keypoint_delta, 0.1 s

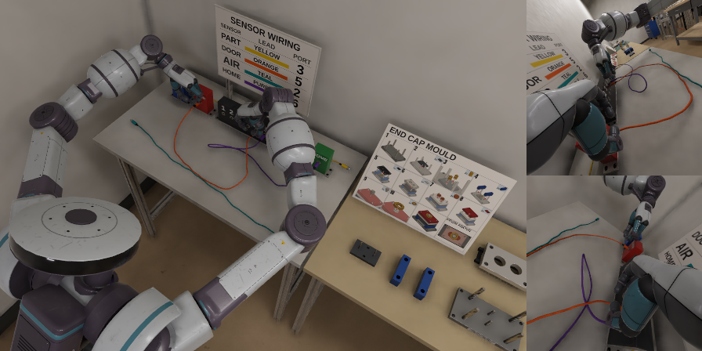R 4 1092 1014, 7 100 3, -76 4 65, 9, tips 24 37 133, 26 79 136, 9 54 93. L -234 1091 1168, 24 97 -9, -88 26 40, 9, tips 25 -37 134, 26 -79 135, 9 -54 93. Base. Camera 1183, 4 80 59, 100 -5 0

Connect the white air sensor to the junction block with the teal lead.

R503476467504500505501499515t500500501i500500500m500500500 L481475486501501514510499514t500499499i500501500m500500500 B500500500
